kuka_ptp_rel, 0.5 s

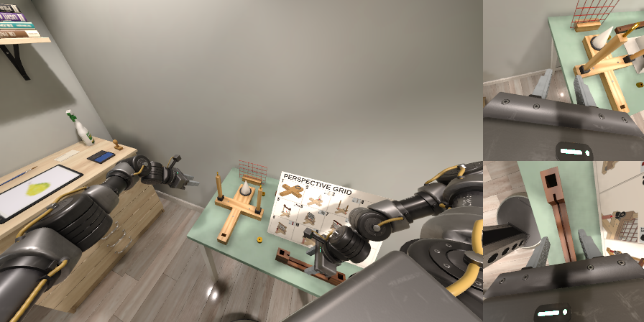R joints 64 80 -122 138 -25 -40 -107, 241 -355 852, 19 19 -96, 70 -71 0, 56. L joints 74 -1 -76 27 -51 14 -138, 727 -31 948, 24 -67 -70, -94 -34 0, 43. Torso joints 815. Base. Head -23 39. Camera 129 -34 1522, 71 -30 -63, -39 -92 0

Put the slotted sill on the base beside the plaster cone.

R: PTP_REL {A1 -6.41, A2 -4.84, A3 -0.19, A4 -6.34, A5 8.81, A6 0.13, A7 -5.05}
L: PTP_REL {A1 -0.06, A2 0.14, A3 0.16, A4 0.34, A5 -0.03, A6 -0.23, A7 0.04}
